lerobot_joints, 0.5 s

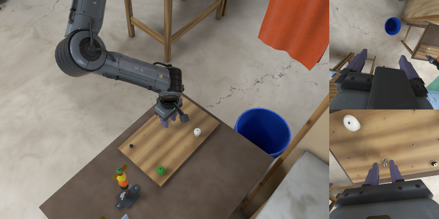R joints 62 55 -111 106 -49 -26 -45, 320 -293 57, 0 0 -100, -2 -100 0, 32. L joints 139 -9 129 78 74 52 -149, 541 374 592, 0 0 -100, 0 -100 0, 94. Torso joints 647. Base. Camera 710 -742 1040, -37 40 -84, 74 68 0
{"right_j1.pos": 61.7, "right_j2.pos": 55.1, "right_j3.pos": -111.4, "right_j4.pos": 105.5, "right_j5.pos": -49.0, "right_j6.pos": -26.3, "right_j7.pos": -45.3, "right_grip.pos": 34, "left_j1.pos": 138.7, "left_j2.pos": -9.5, "left_j3.pos": 129.5, "left_j4.pos": 78.2, "left_j5.pos": 74.2, "left_j6.pos": 52.4, "left_j7.pos": -148.8, "left_grip.pos": 100, "t1.pos": 646.6, "forward.pos": 0.0, "left.pos": 0.0, "turn_left.pos": 0.0}

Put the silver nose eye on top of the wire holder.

{"right_j1.pos": 61.2, "right_j2.pos": 54.5, "right_j3.pos": -111.6, "right_j4.pos": 104.7, "right_j5.pos": -48.3, "right_j6.pos": -26.2, "right_j7.pos": -46.8, "right_grip.pos": 34, "left_j1.pos": 138.7, "left_j2.pos": -9.4, "left_j3.pos": 129.5, "left_j4.pos": 78.2, "left_j5.pos": 74.2, "left_j6.pos": 52.4, "left_j7.pos": -148.8, "left_grip.pos": 100, "t1.pos": 646.6, "forward.pos": 0.0, "left.pos": 0.2, "turn_left.pos": 0.0}
